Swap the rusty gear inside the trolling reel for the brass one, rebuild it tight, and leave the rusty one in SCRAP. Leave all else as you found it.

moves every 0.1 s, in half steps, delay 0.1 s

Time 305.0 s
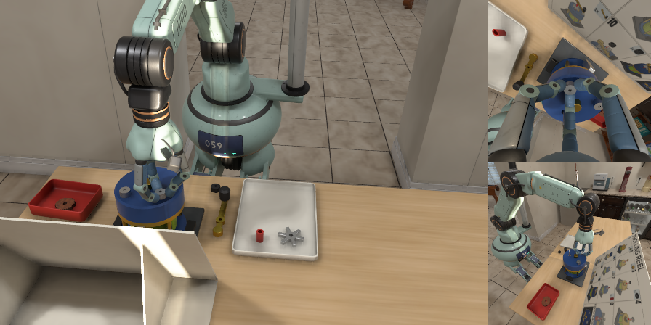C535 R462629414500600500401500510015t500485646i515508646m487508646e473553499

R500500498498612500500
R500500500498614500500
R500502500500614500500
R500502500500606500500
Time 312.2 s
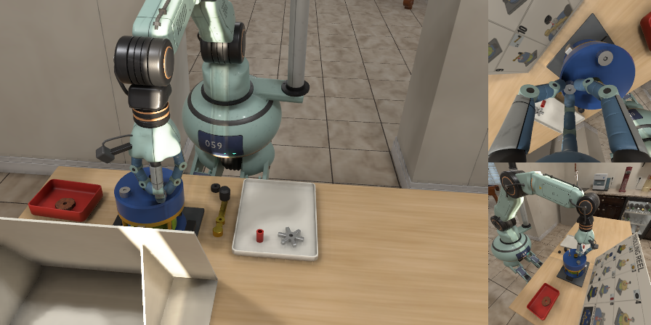C535 R462628413500600500489500599015t500484646i514508647m487507646e473553499

hold
R498496500500482500500t500510496i489492494m510492494
R498494500500462500500t500504499i495497498m504497498
R500492500500440500500t500499500i501500500m500501500
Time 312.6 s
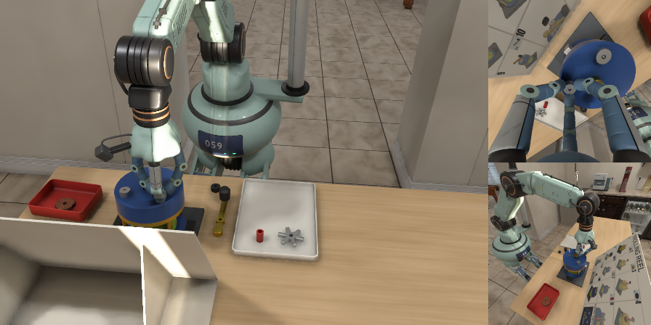C535 R462628414500600500487500599015t500484647i514508647m487507646e473553499

R500490500500420500500t500497500i503501500m498502500
R500492500500404500500t500496499i505501499m497503499
R500498500502396500500i503501500
R500500498502392500500m497502500
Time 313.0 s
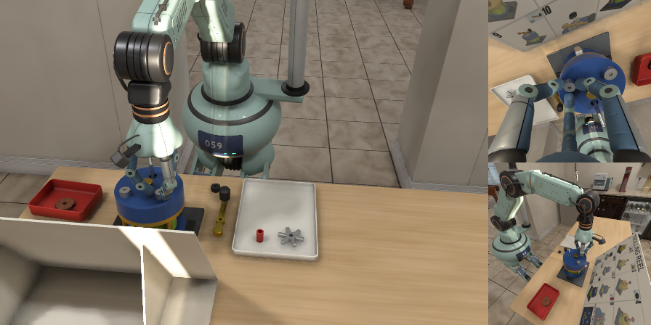C535 R462627414500600500436500576020t500481647i516509647m485508646e473553499

R500500498500392500500i501501500
R500500500500392500500
R500500502502390500500
R500500500502390500500
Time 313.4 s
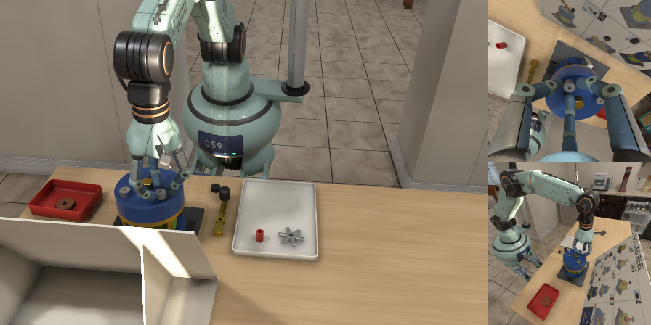C535 R462627413500600500401500515025t500479646i518510647m482510646e473553499

R500500500500392500500
R500500500500392500500
R500500500502390500500
R500502500502390500500
